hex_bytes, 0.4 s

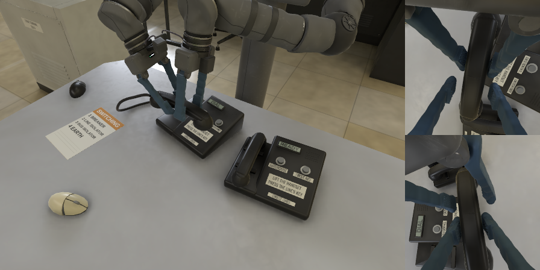R -70 430 547, 46 86 -23, -57 8 -82, 34. L -30 424 519, -12 98 -16, 56 20 80, 60. Camera 604, 1 71 71, 100 -1 0

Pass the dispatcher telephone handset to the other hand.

7286CA7AF9417DA5CDCE36938C24948008008005AE
